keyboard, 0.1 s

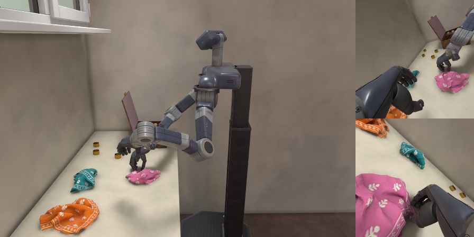R -222 727 1402, -1 100 0, -100 -1 -7, 18, tips 14 28 125, 21 61 125, 4 63 125, -12 61 122, -28 63 109. L -204 520 1132, -7 95 30, 69 26 -67, 50, tips 15 -14 124, 21 -79 125, 4 -79 125, -12 -80 121, -28 -82 109. Base. Camera 1542, 0 29 96, 100 0 0

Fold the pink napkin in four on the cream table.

R> x10 thumb 0 1 0 index 0 -1 0 middle 0 -2 0 ring 0 -1 0 little 0 -2 0
